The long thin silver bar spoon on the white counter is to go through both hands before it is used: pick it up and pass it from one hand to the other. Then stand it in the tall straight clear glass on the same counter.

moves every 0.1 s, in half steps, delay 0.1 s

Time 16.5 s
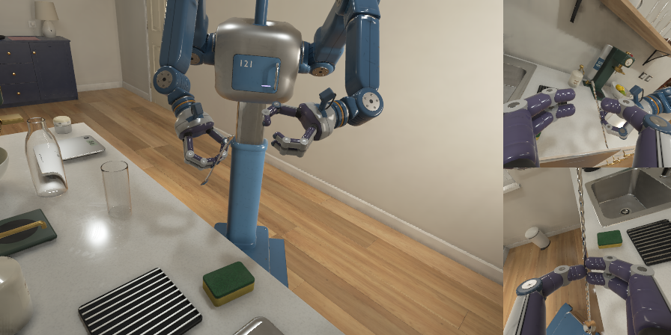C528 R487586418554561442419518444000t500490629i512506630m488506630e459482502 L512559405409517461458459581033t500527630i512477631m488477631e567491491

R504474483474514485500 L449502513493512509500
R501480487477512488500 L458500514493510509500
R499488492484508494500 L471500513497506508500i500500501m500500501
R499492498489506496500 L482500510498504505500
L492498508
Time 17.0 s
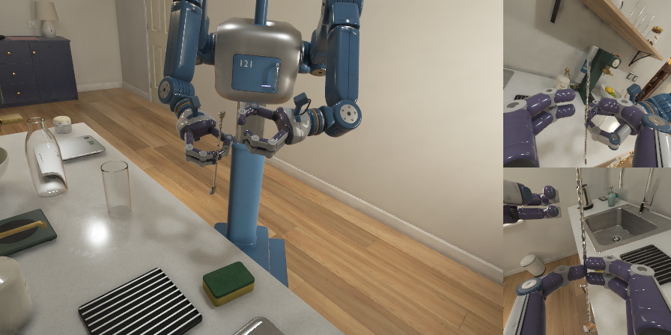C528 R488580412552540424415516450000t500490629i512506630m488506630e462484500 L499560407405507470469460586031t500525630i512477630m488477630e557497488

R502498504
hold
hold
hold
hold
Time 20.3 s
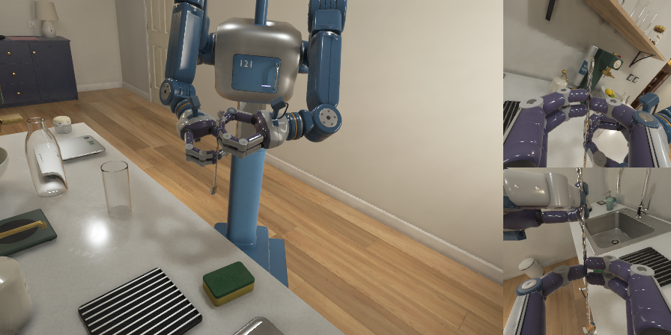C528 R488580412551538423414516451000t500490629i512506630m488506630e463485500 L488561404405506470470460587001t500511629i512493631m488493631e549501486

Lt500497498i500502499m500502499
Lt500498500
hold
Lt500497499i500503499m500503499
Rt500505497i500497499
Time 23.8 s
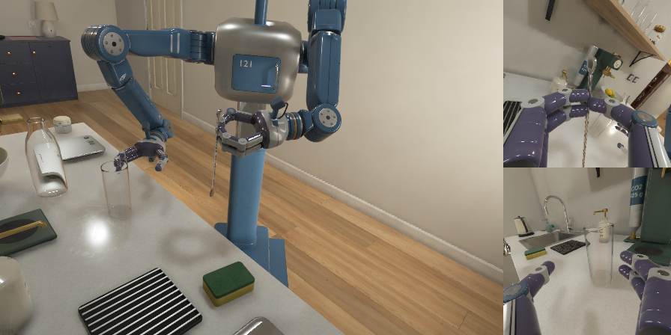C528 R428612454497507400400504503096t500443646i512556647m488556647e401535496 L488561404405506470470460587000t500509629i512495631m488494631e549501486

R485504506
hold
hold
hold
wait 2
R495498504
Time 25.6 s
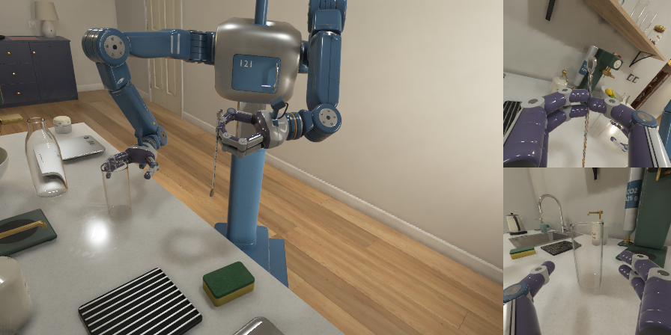C528 R424614448495505400400500505096t500443646i512556647m488556647e403535495 L488561404405506470470460587000t500509629i512495631m488494631e549501486

R498500460t500505500i500496500m500496500
R498500464t500506500
R496500469t500505500i500496500
R498500479i500495500m500496500
R498500490m500496500
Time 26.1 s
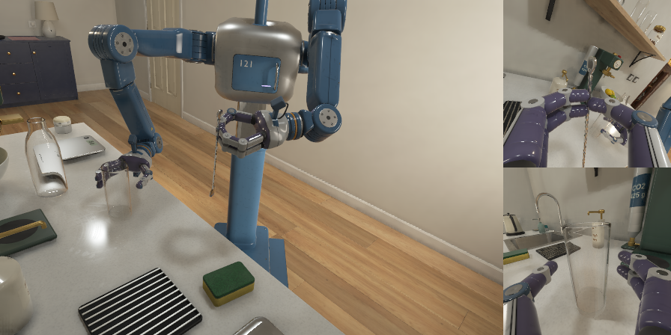C528 R423614436495505400400500505088t500448646i512552647m488552647e410532490 L488561404405506470470460587000t500509629i512495631m488494631e549501486

R497500499t500501500
Rt500503500i500498500
Ri500496500m500497500
R500498504t500510500i500490500m500491500
Rt500503500i500495500m500495500
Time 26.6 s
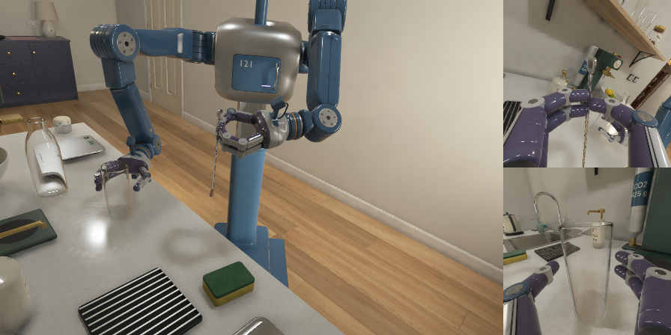C528 R423615434495505400400500505081t500450646i512548647m488548647e411532490 L488561404405506470470460587000t500509629i512495631m488494631e549501486

Rt500502500i500495500m500495500
Rt500500499i500495500m500495500
Rt500501500
Rt500503500i500495500m500495500
Rt500505500i500501500m500495500
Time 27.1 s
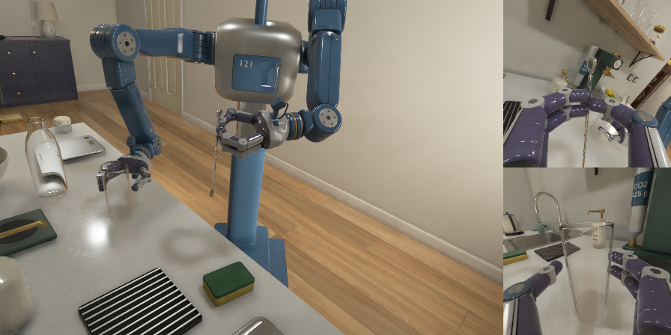C528 R423614434495505400400500505067t500455646i512539647m488540647e411532489 L488561404405506470470460587000t500509629i512495631m488494631e549501486

Ri500501500m500495500
Rt500505500m500499500
Rt500505500
Rt500505500
Rt500501500i500499500m500498500
Rt500509498i500492499m500491498
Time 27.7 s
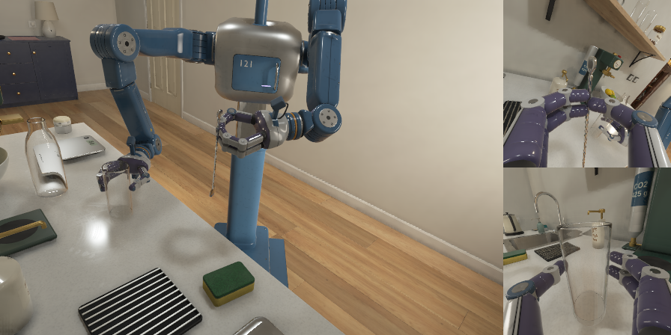C528 R423614434495505400400500505060t500462646i512540647m488537647e411532489 L488561404405506470470460587000t500509629i512495631m488494631e549501486

Rt500517496i500486498m500485497
Rt500522494i500483497m500481496
hold
Rt500523494i500483497m500480496
hold
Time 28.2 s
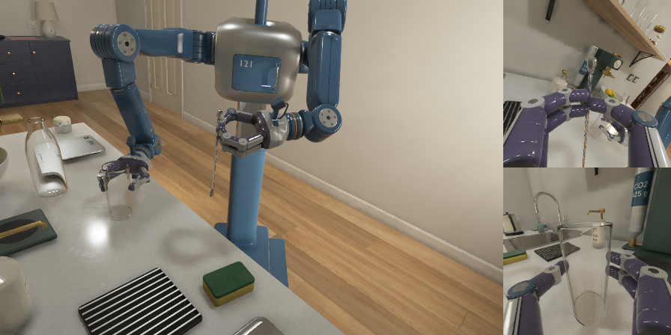C528 R423614434495505400400500505055t500464645i512536646m488536646e411532489 L488561404405506470470460587000t500509629i512495631m488494631e549501486

hold
hold
hold
R496498506
hold
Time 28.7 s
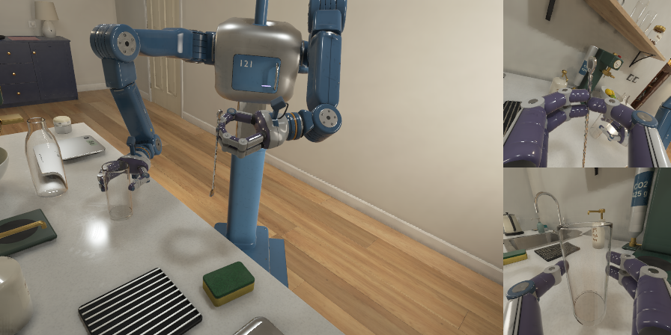C528 R423614434495505400400500505055t500464645i512536646m488536646e411532489 L488561404405506470470460587000t500509629i512495631m488494631e549501486

hold
hold
R498496505 L493488505498504501500
R498492505 L486476504496506502500
R500482504 L477458503493510505500
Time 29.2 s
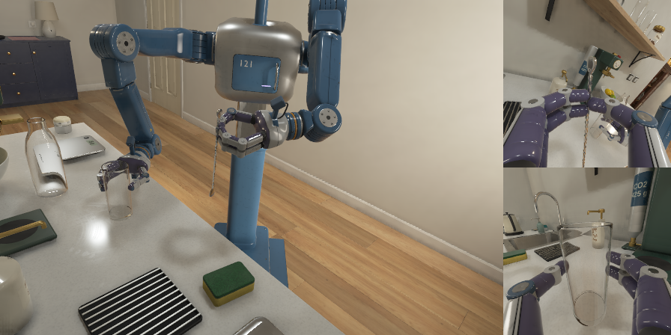C528 R423614434495505400400500505055t500464645i512536646m488536646e411532490 L488560404404506471471460587000t500509629i512495631m488494631e549502486

R502470506 L469442504488516507500
R510466502500498500500 L463428509486520508500
R521464498500494500500 L459418511484522509500
R536464493498490501500 L460420517485524506500
R550466489499486503500 L461428525487524506500
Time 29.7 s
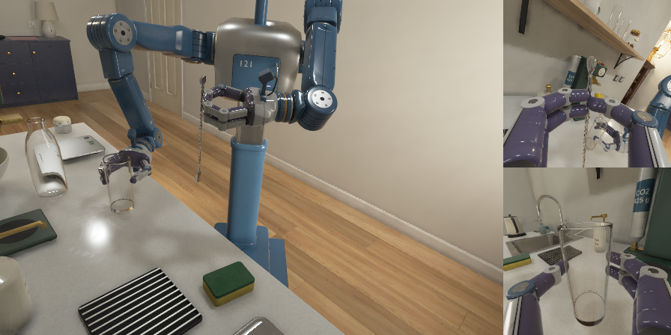C528 R425608433497505400400500503055t500464645i512536646m488536646e409525492 L479544403401498486487469594000t500509629i512495631m488494631e546503486

R565474483501482502500 L466438528489522505500
R576482480500478500500 L474452531493518503500
R588488477500476500500 L482472529496514502500
R592492476500476500500 L491490525501508502500
R586496478500476500500 L500506520504504500500
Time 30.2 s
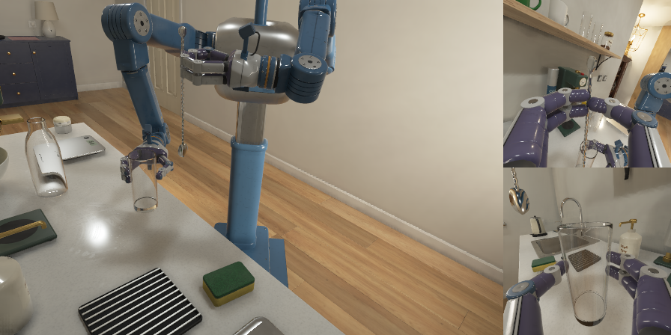C528 R445602427514505401401500486055t500464645i512536646m488536646e425518486 L469526408400495506507481598000t500509629i512495631m488494631e544505486

R578496479498478501500 L503512516
R561498485498482501500 L503518516506500499500
R550498489500486500500
R534496494500490500500
R521496498500494500500
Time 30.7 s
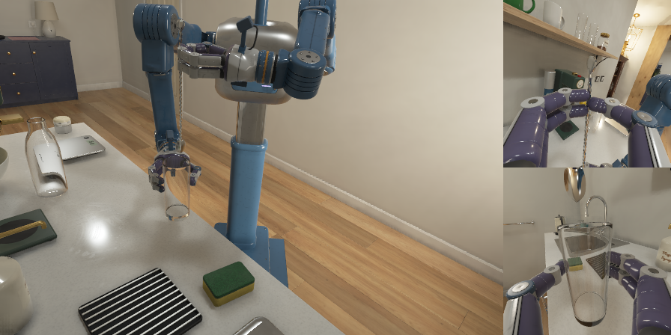C528 R465602421532505405405500468055t500464645i512536646m488536646e444517481 L469525408400494508509482598000t500509629i512495631m488494631e543505486

R512498502
hold
hold
hold
L504526515
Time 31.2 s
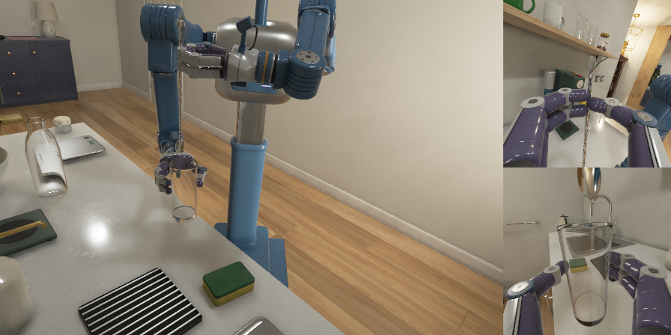C528 R468602420534505406406500466055t500464645i512536646m488536646e446517481 L469525408400494508509482598000t500509629i512495631m488494631e543505486

L504534515
L504546515
L504558515
L503574518
L502586521
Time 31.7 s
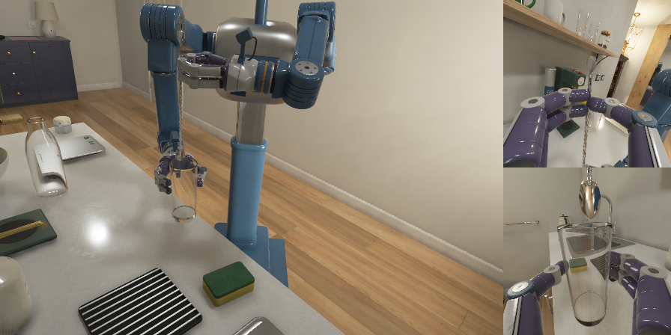C528 R468602420534505406406500466055t500464645i512536646m488536646e446517481 L469530408400494508509482598000t500509629i512495631m488494631e543508485

L503596523
L503600523
L504598524
L503592527
L503580527
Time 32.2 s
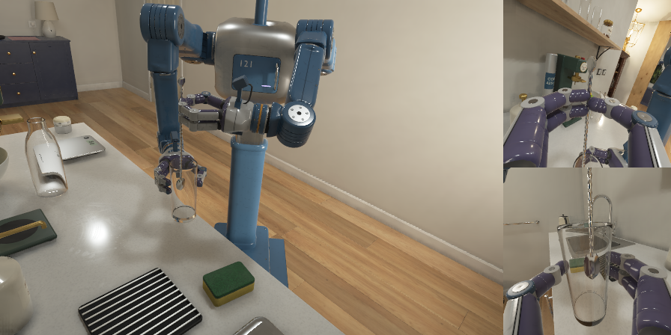C528 R468602420534505406406500466055t500464645i512536646m488536646e446517481 L469552409400493508509482598000t500509629i512495631m488494631e543518481

L504562524
L504548524
L503534523
L503526523
L505520522
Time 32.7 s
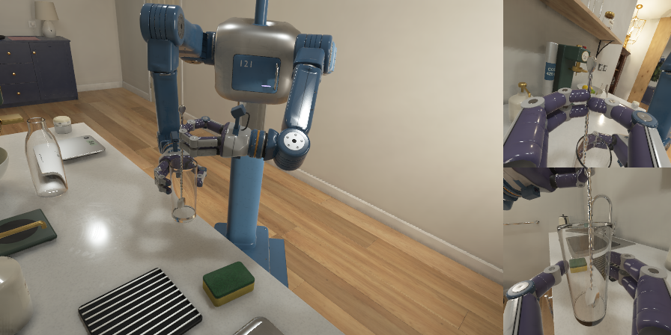C528 R468602420534505406406500466055t500464645i512536646m488536646e446517481 L468564410400493508509482598000t500509629i512495631m488494631e543526479

hold
hold
hold
L504518524t500498499i500502499m500502499
Lt500500499i500501500m500501500
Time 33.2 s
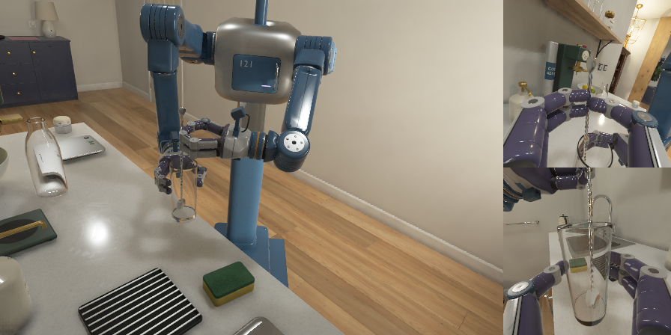C528 R468602420534505406406500466055t500464645i512536646m488536646e446517481 L469565410400494507509482598000t500509629i512495631m488494631e543527479

Lt500502500i500498500m500498500
Lt500505500i500495500m500495500
Lt500511501i500487500m500487500
Lt500513501i500484500m500484500
hold
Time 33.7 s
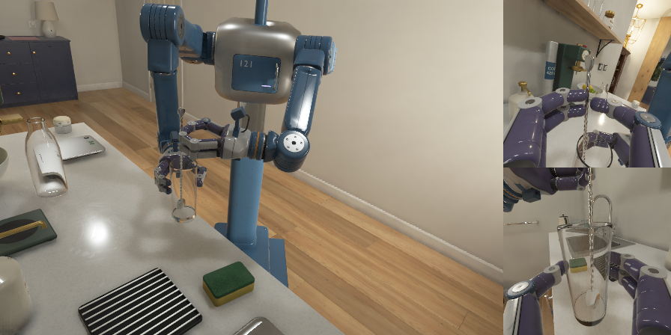C528 R468602420534505406406500466055t500464645i512536646m488536646e446517481 L469565410400494507509482598007t500514630i512490631m488490631e543526479

hold
hold
Lt500501500
Lt500500499
hold
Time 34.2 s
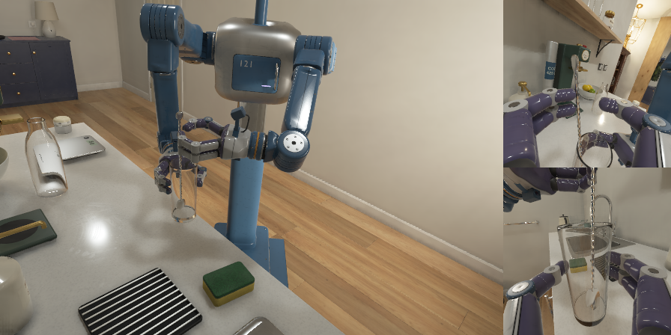C528 R468602420534505406406500466055t500464645i512536646m488536646e446517481 L469565410400494507509482598030t500524630i512477631m488477631e543527479

L508516523t500509500i500490501m500490501
L514516522t500510501
L526516519t500508501i500490503m500490503
L540516518t500507506i500491507m500491507
L555514518t500505506
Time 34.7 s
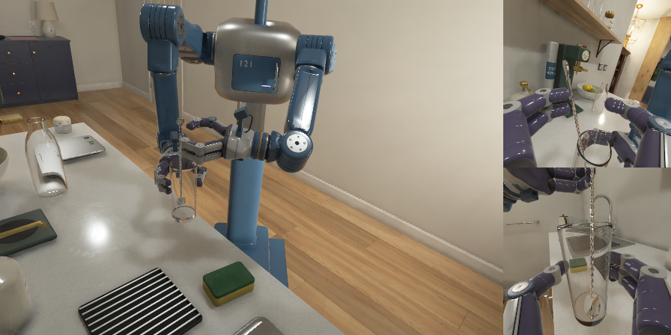C528 R468602420534505406406500466055t500464645i512536646m488536646e446517481 L471565409400494507508482598047t500533630i512468632m488468632e545526479

L570510516t500504505
L579508516
L585504516
L581502515
L574504516
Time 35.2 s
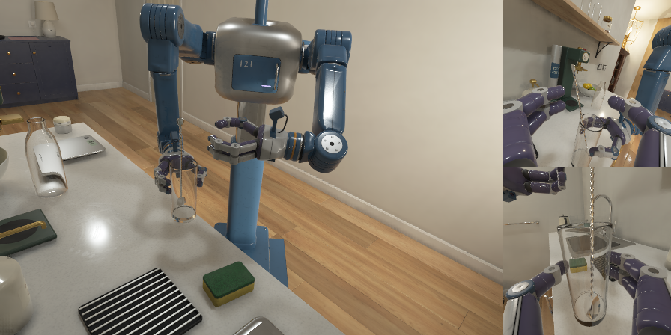C528 R468602420534505406406500466055t500464645i512536646m488536646e446517481 L489562408400494507508483598059t500538637i512462639m488462639e555522477

L557506517506500499500t500501501
L538508518t500501501
L520510517
hold
hold
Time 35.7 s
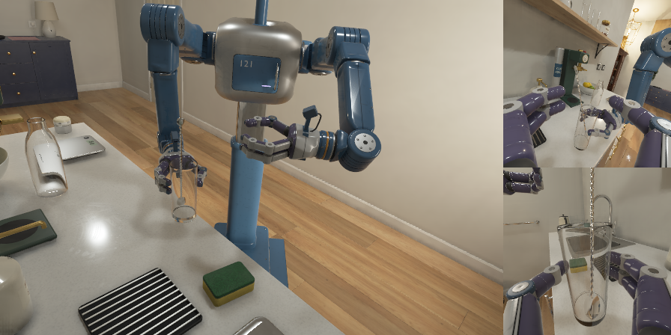C528 R468602420534505406406500466055t500464645i512536646m488536646e446517481 L503561407400494507508483598060t500539638i512462639m488462639e563520477

hold
hold
R492496508500502500500 L502510519
R483496512500504500500
R470498515500508500500
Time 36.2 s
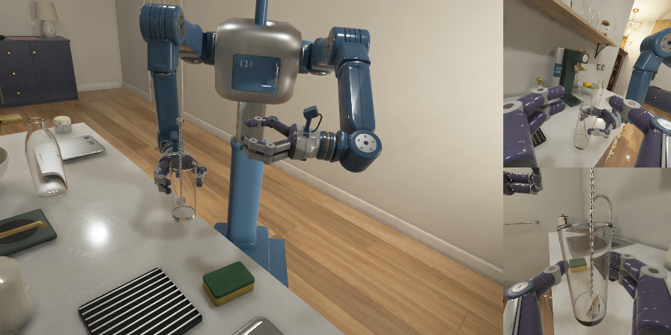C528 R467602420533505406406500467055t500464645i512536646m488536646e446517481 L503561407400494507508482598060t500539638i512462639m488462639e564520477

R456498519500512500500
R440498523498514501500
R429498526498518501500
R418500531500522500500
R412500533500522500500
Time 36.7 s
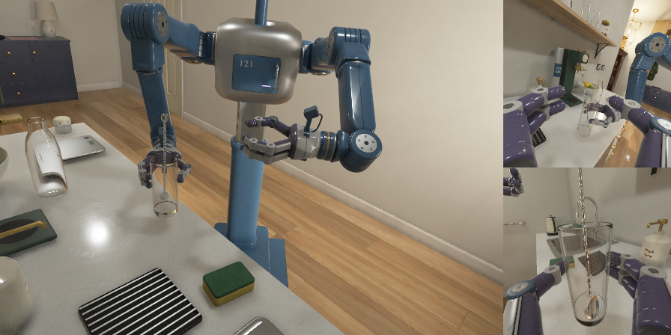C528 R453602424522505403402500478055t500464645i512536646m488536646e433517483 L504561407400494507508482598060t500539638i512462639m488462639e564520477

R409500532500522500500
R416504532500522500500
R428510529498520501500
R440518523498516501500
R453522518500512500500
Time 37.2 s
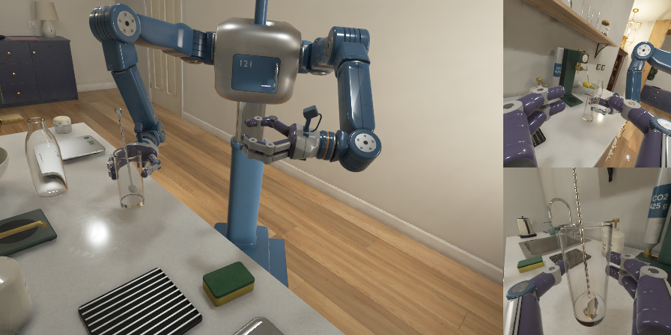C528 R430603432502505400400500498055t500464645i512536646m488536646e411521492 L503561407400494507508482598060t500539638i512462639m488462639e564520477

R467526514501508502500
R482528510501504502500
R492526508500502500500
R498520505
R501518506
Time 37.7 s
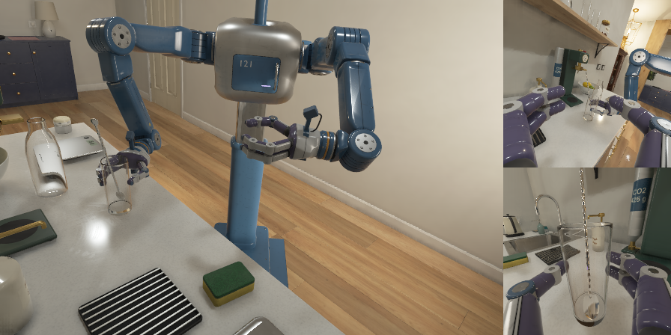C528 R422611434495505400400500505055t500464645i512536646m488536646e409529492 L503561407400494507508482598060t500539638i512462639m488462639e564520477

R500510504
R500506504
hold
R499500507
hold
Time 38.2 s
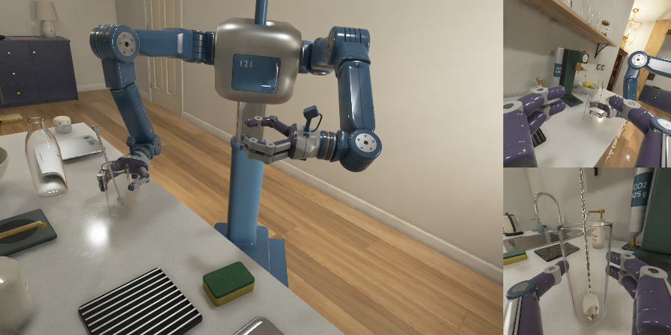C528 R423614434495505400400500505055t500464645i512536646m488536646e411532489 L503561407400494507508482598060t500539638i512462639m488462639e564520477

R498500505
hold
hold
R499494503500500500500
hold
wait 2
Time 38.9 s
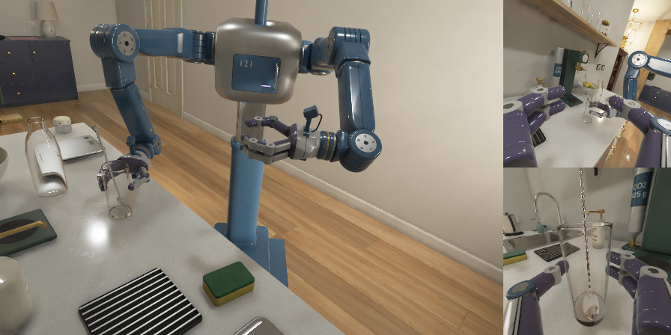C528 R423614434495505400400500505055t500464645i512536646m488536646e411532489 L503561407400494507508482598060t500539638i512462639m488462639e564520477

hold
R499498507t500516497i500488498m500486498
Rt500505500i500496500m500496500
Rt500499500i500501500m500501500
Rt500497500i500503500m500503500
Rt500495500i500505500m500505500 L501510517
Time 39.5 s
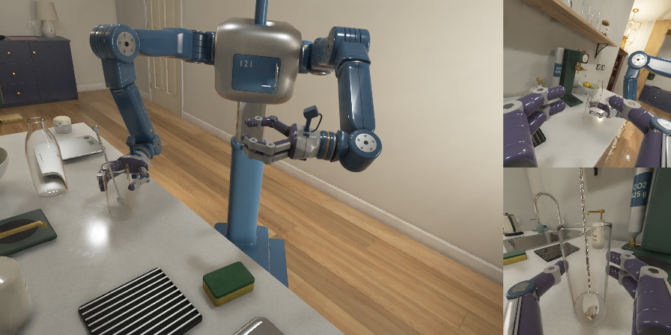C528 R422614434495505400400500505058t500462645i512537646m488537647e411532489 L503561407400494507508482598060t500539638i512462639m488462639e564520477

R500498504t500490500i500510500m500510500
Rt500492500i500507500m500508500
Rt500495500m500505500
hold
hold
R499498507t500493500i500507500m500507500
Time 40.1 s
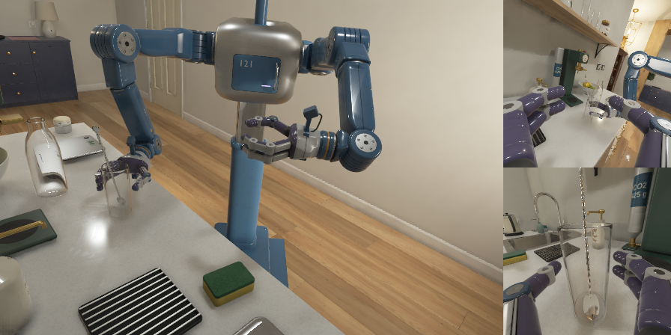C528 R423614434495505400400500505076t500453645i512546646m488546647e411532489 L503561407400494507508482598060t500539638i512462639m488462639e564520477

R499500513t500491500i500510500m500510500
R498502520
R499500533
R500496546t500498500
R500492555
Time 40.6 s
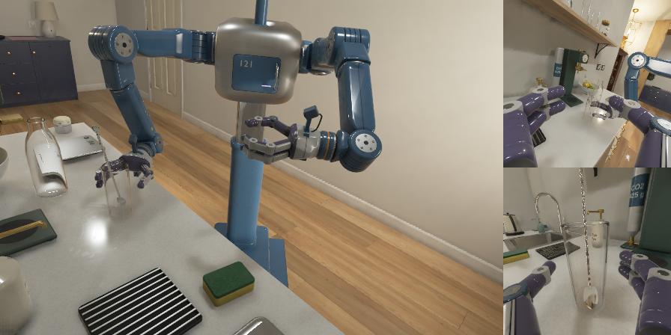C528 R423614439494505400400500506094t500444645i512555647m488555647e410533490 L503561407400494507508482598060t500539638i512462639m488462639e564520477

R501488563
R500484572
R499478574
R500474570
R499474564
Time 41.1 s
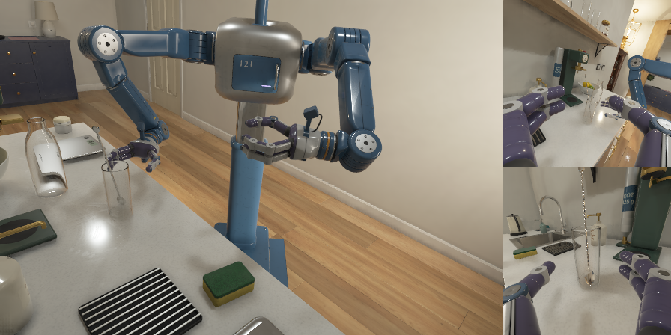C528 R424610456494505400400500506095t500443645i512555646m488556647e397535501 L503561407400494507508482598060t500539638i512462639m488462639e564520477

R496482547
R496488532
R496492517
hold
R498496505
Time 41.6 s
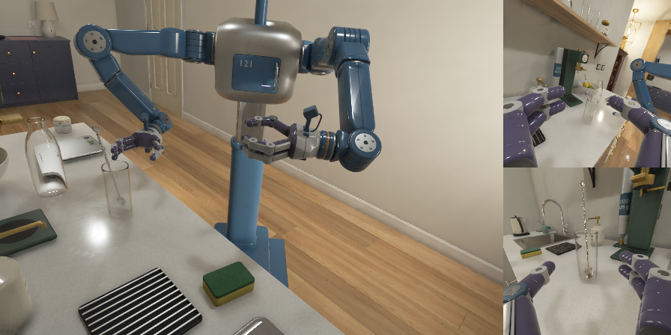C528 R424607464494505400400500506095t500443645i512555646m488556647e384537516 L503561408400494507508482598060t500539638i512462639m488462639e564520477

hold
hold
hold
hold
hold
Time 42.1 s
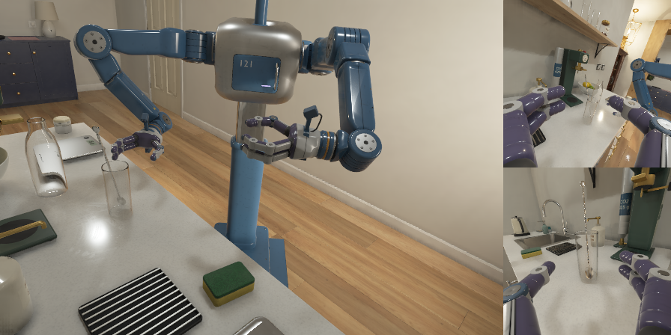C528 R424607464494505400400500506095t500443645i512555646m488556647e384537516 L503561407400494507508482598060t500539638i512462639m488462639e564520477

hold
hold
hold
hold
hold
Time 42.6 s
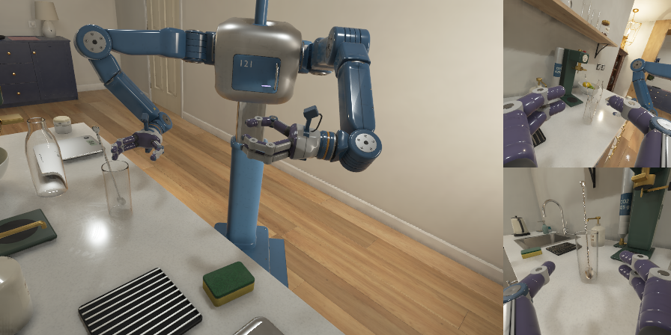C528 R424607464494505400400500506095t500443645i512555646m488556647e384537516 L503561407400494507508482598060t500539638i512462639m488462639e564520477

done
